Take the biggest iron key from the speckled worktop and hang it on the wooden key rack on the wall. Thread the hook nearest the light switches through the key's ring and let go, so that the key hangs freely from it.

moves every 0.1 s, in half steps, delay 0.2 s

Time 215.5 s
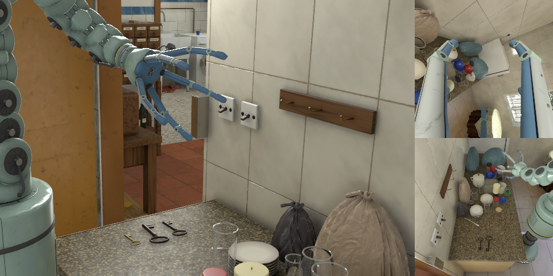C515 R500559538575529441445479419182t500400692i595469692m559581692r441581692l405469692e414500559

hold
R497508510503496502500t500506500i494502500m497495500r503495500l506502500
R493520524508492506500t500512500i489504500m493491500r507491500l511504500
R488532538511486508500t500511500i489504500m493491500r507491500l511503500
R486542551515482510500t500508500i490503500m494491500r506491500l510503500
R483550564517478514500t500506500i490503500m494491500r506491500l510503500
R482558576519474518500t500505500i490503500m494491500r506491500l510503500
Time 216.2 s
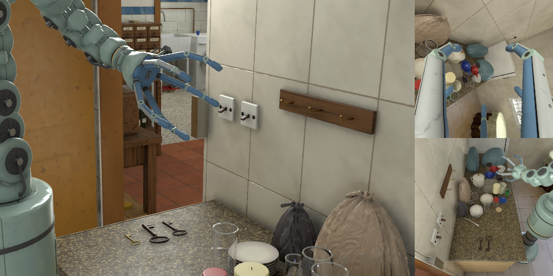C515 R499565544578536449452482414163t500412692i583473692m552571692r448571692l417473692e413500558

R483562582520470520500t500506500i490503500m494491500r506491500l510503500
R483560582519470518500t500507500i490503500m494491500r506491500l510503500e493502493
R485558583519470518500t500508500i490503500m494491500r506491500l510503500e494504501
R485558586519470518500t500508500i489503500m493491500r507491500l511503500
R487560584518472520500t500509500i489503500m493491500r507491500l511503500
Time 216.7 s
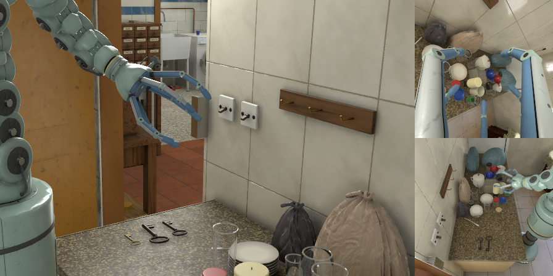C515 R495581566581554475476491403133t500423692i567478692m541557692r459557692l433478692e412500556

R486560581518472520500t500509500i489504500m493491500r507491500l511504500
R488560582516472522500t500509500i489504500m493491500r507491500l511504500
R486562581516472522500t500509500i489504500m493490500r507490500l511504500
R486564578515472523500t500510500i489504500m493490500r507490500l511504500e516516529
R486566578515472523500t500510500i488504500m493490500r507490500l512504500e516518536
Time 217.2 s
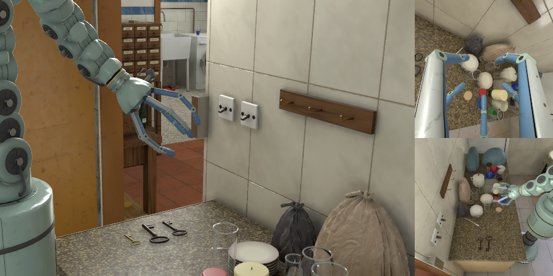C515 R490600592571570505503504400096t500439692i548484692m530541692r470541692l452484692e416504562

R485568576517472524500t500511500i488504500m493490500r507490500l512504500e521524542
R485572573516472529500t500512500i488504500m493490500r507490500l512504500e540528534
R480574569515472530500t500512500i494502500m497495500r503495500l505502500e580532505
R480576569517474532500t500512500i494502500m497495500r503495500l505502500e616540482
R482576566517474534500t500513500l504501500e631552471
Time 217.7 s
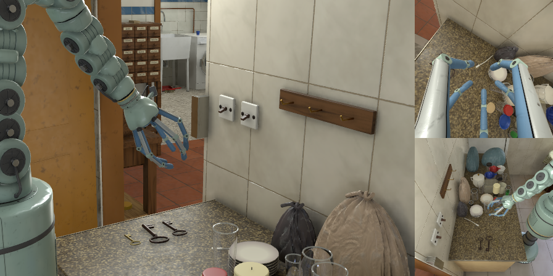C515 R484620614550582528523519405059t500457692i531490692m519526692r481526692l469490692e426511571

R485580563517474534500t500504499i493502498m496494498r504494498l507502498e630566473
R487580560520474534500t500513496i481506494m488483494r512483494l520507494
R483586554520474537500t500502500i499500500m499499500r501499500l501500500
R486590551520476537500t500510498i492503498m495493498r505493498l508503498
R487594550520476537500t500497502i511496503m507509503r493509503l489496503
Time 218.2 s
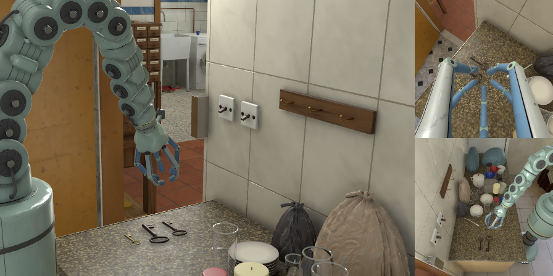C515 R476641632514586548533542416028t500474690i516495688m510514688r490514688l484495688e455527570

R487596545522474535500t500498501
R484598540523474534500
R484592533519478528500
R485582528516480522500
R485566524516484516500
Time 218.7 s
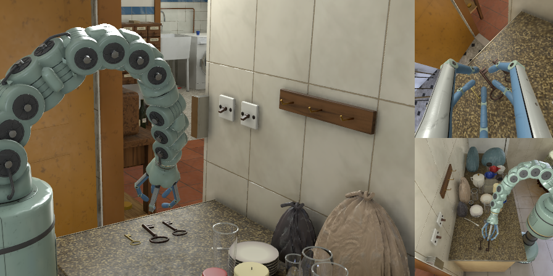C515 R469663644479577560534563430044t500471691i527491691m516523691r484523691l473491691e473551576

R488552516513488509500
R491534509508492506500
hold
hold
hold
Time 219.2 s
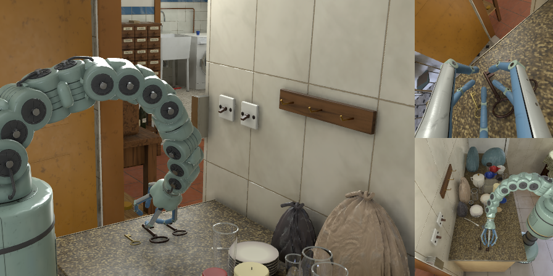C515 R465676649463568563534573441044t500471691i527491691m517523691r483523691l473491691e480575582

hold
R500502500
hold
R500508500
R501522498
R501530496
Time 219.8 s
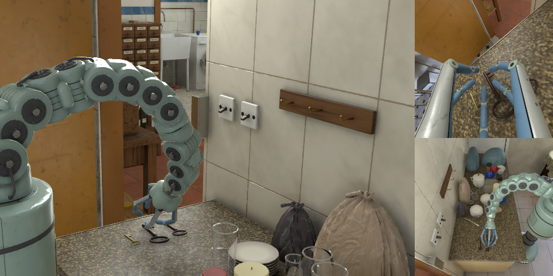C515 R465676649463568563534573441044t500471691i527491691m517523691r483523691l473491691e480575582

R501530496501498498500
R500526497
R498520499
R498512499
hold
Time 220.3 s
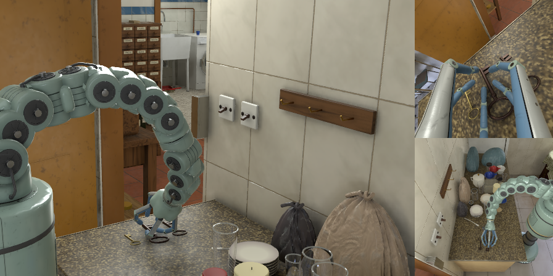C515 R465684648463568563535573441044t500471691i527491691m517523691r483523691l473491691e481582583

R498502499
hold
Rm501501501r499502501
R500502500t500503500i498501500m499499501r501499501l502501500
R500506500t500508500i493502500m496494500r504494500l508502500
R500510500t500512500i489504500m493490500r507491500l511504500
R499512502t500511500i489504500m494492500r506492500l511504500
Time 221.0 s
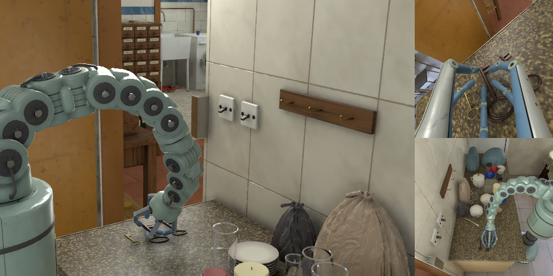C515 R465684648463568563535573441040t500473691i526491691m515521691r485521691l474491691e481582583

R499510502t500504498i494502498m497495498r503495498l506502498
R500510500t500513495i482506493m489485493r511485493l518506493
R500510500t500522491i471509486m482475486r518475486l529509486
Rt500526488i467511482m477469481r523469481l533511482
Rt500518492i478507488m480472484r520472484l522507488
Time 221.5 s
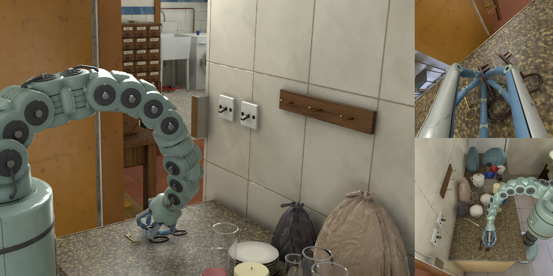C515 R465686648463568563535573442012t500491688i507498687m508511690r492511689l493498687e481584583

Rt500509496i490503495m487482491r513482491l510503495
Rt500499500i502499501m494492497r506491497l499500501
Rt500495501i508498503m498497499r502497499l493498503
Rt500487502i498501502m491488494r509488494l501500502
Rt500486503l502501502
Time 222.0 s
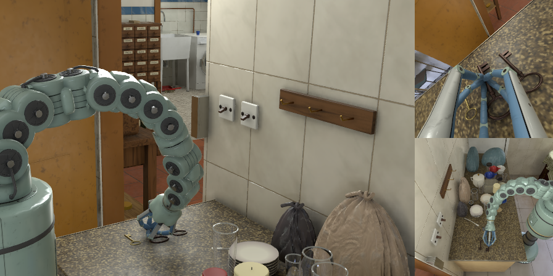C515 R465686648463568563535573441011t500491689i505498687m508511690r492511690l496499687e481584583

Rt500486502i496501501l503501501
Rt500486501i501500502l499500502
Rt500487501
Rt500487500l500500501
Rt500486500
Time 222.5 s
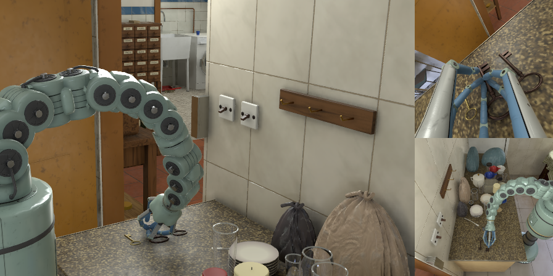C515 R465686648463568563535573441026t500468692i506498691m508511690r492511690l494498691e481584583

hold
hold
hold
hold
R499502502
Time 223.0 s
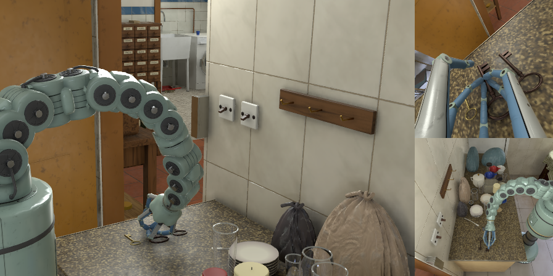C515 R465686648463568563535573441037t500452692i506498691m508511690r492511690l494498691e481584583

R499494502
R499478502
R502460501t500494500
R503448500
R501444498
R500448500
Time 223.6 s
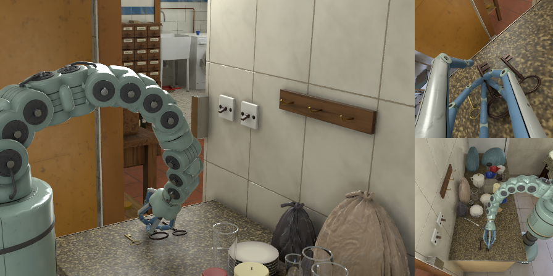C515 R465679648463568563535573441041t500448692i506498691m508511690r492511690l494498691e481577581

R500462500m491488494
R500482500
R502492501
hold
hold
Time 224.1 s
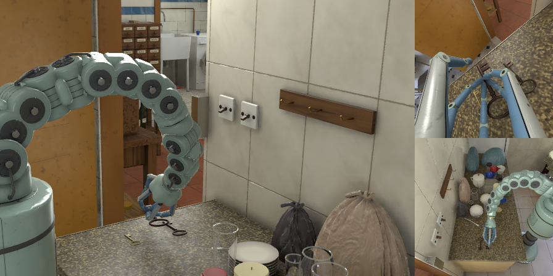C515 R465671648463568563535573441041t500447692i506498691m508511690r492511690l494498691e480570580

hold
R500482500504496491500
R501462498510494480500
R505442493514490470500
R508432489516486464500
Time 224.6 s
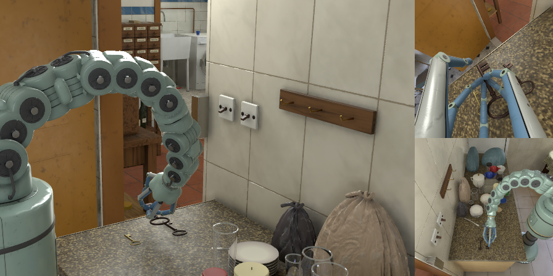C515 R465668648465568564539573444041t500447692i506498691m508511690r492511690l494498691e480568579

R520422485517486456500
R526416481515484452500
R534416480512484452500
R542420476509484450500
R553420471506484447500
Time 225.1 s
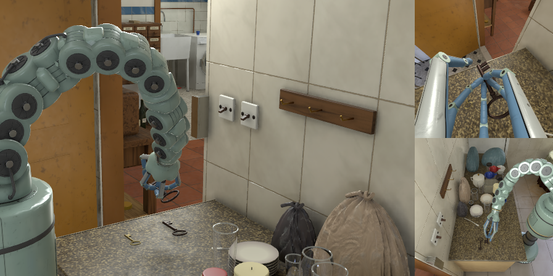C515 R472647644485569571573556461041t500447692i506498691m508511690r492511690l494498691e474549561

R554422470502482450500
R561428470499482450500
R567430469497484449500
R569432468494484449500
R571434470490484449500
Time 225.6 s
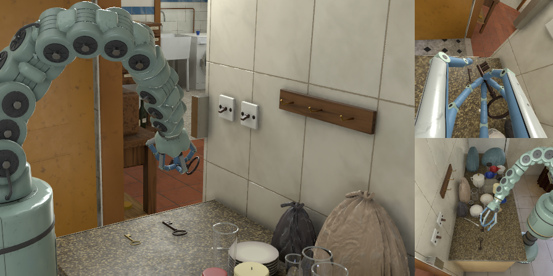C515 R489627636507569572596515475041t500447692i506498691m508511690r492511690l494498691e467534547

R574440472487484449500
R577442472484486450500
R579444473481486452500
R578448477479484453500
R576456480475484455500
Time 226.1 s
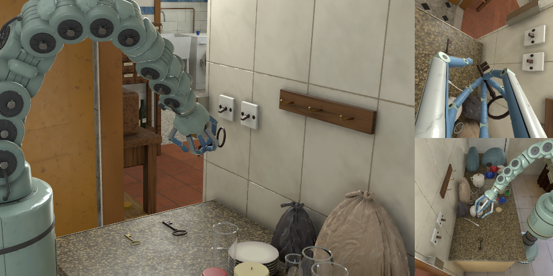C515 R510611628529569566595469491041t500447692i506498691m508511690r492511690l494498691e462521546

R576460483473484456500
R575464488470486456500
R572468492468486460500
R570472498465484460500
R565476505462484463500
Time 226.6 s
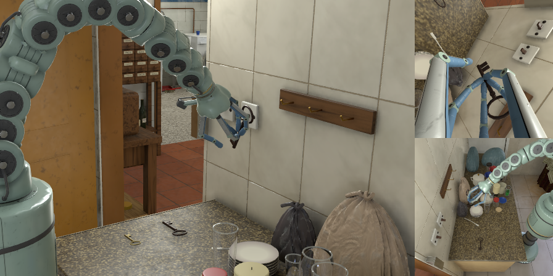C515 R531601623547570553575436517041t500447692i506498691m508511690r492511690l494498691e460515555

R553486508465486470500
R544492514470488476500
R540494516480494483500
R534496517491498491500
R521498512
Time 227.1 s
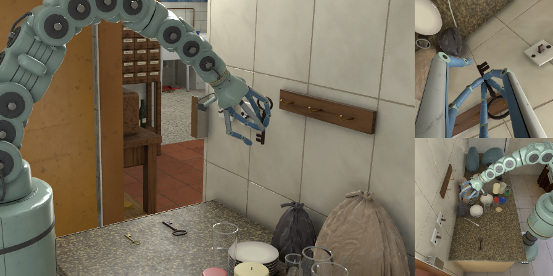C515 R545597624558571540555429544041t500447692i506498691m508511690r492511690l494498691e459515569

hold
R500498500501500498500
hold
hold
R513502509501502498500
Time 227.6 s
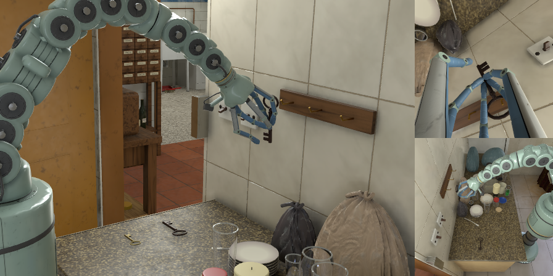C515 R549597626560570539553429545041t500447692i506498691m508511690r492511690l494498691e461517573

R526504521
R536504528501502498500
R536502526504502498500
R531504522504502498500
R529504521502502497500
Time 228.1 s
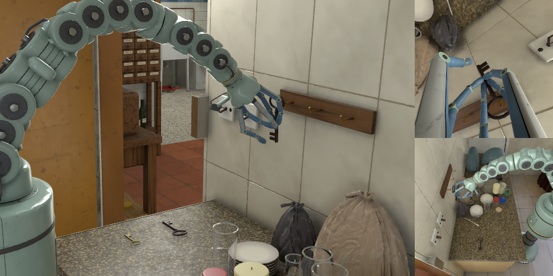C515 R555598631561569539554428544041t500447692i506498691m508511690r492511690l494498691e465522577

R524508517
R517512514
R510516507
R507516505
R503510502501500498500
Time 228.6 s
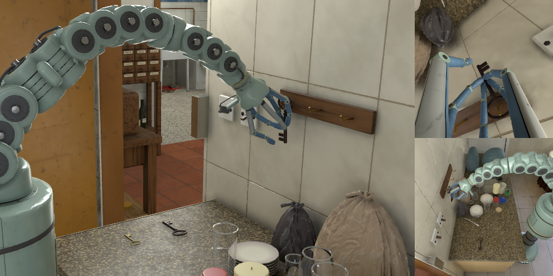C515 R561600635562568539553427543041t500447692i506498691m508511690r492511690l494498691e469527580

R500508500
hold
hold
hold
Rm493491495r507490495
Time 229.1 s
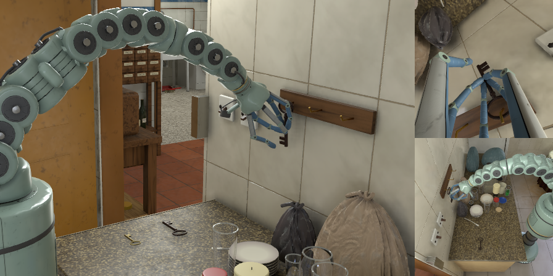C515 R561602636563568539553426542041t500447692i506498691m508511690r492511690l494498691e470529580

R498500499m498497499r502497499
R497500498m500501500r500501500l499500500
R495500497t500498500i502499500m501501500r499501500l498499500
R490498493t500497500i503499500m501501500r499501500
R484496488499500502500t500496500i503499500m501501499r499501499l497499500
R474494481t500494500i507498500m504506500r496505500l493498500
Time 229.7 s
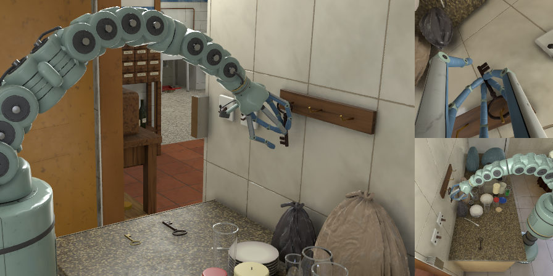C515 R560602635563567539553426542046t500446692i507498691m509513691r490513691l493498691e470528580

R463492473498500503500t500490500i517494500m512517500r488516500l483494500
R450494464497500505500i522493500m515520501r485520501l479493500
R445486460497500505500t500497500i522493501m513517501r487518501l478493500
R440488457497500505500t500502499i519494500l481494500
R440486457497502505500t500504499i513496500l486495500
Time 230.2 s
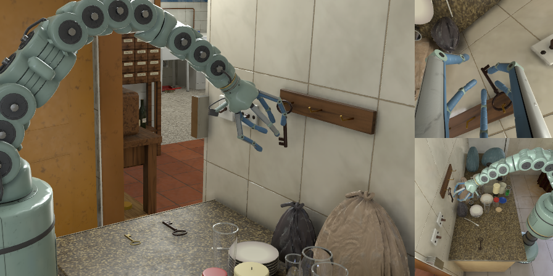C515 R549600627561569538554428544086t500434692i531490691m524533691r476533691l470490691e461519575

R443490459497502505500t500504500
R451492465497500505500t500504500
R464492474497500505500t500504500
R475494480t500505500
R485496490t500505500
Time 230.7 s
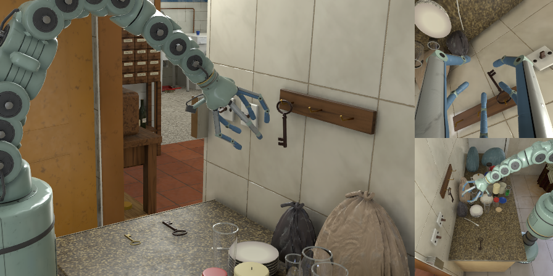C515 R535597618559572537557431545088t500441691i543486691m527537692r473537692l456486691e451511568

Rt500504500
Rt500504500
Rt500504500
Rt500505500
Rt500505500
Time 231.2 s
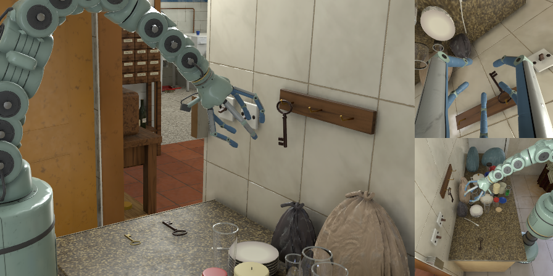C515 R534597616558573536557431545083t500448691i543486691m527537692r473537692l456486691e450510567

Rt500504500
hold
hold
hold
hold
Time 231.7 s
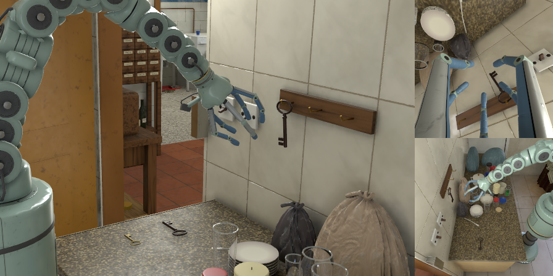C515 R534597616558573536557431545080t500453691i543486691m527537692r473537692l456486691e450510567

hold
hold
hold
hold
hold
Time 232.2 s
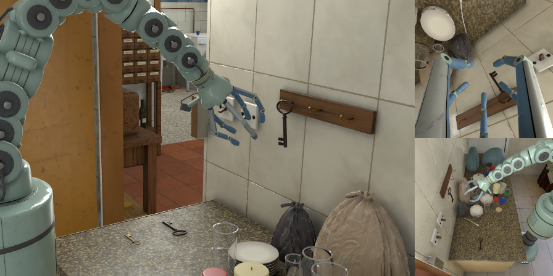C515 R534597616558573536557431545080t500453691i543486691m527537692r473537692l456486691e450510567

done
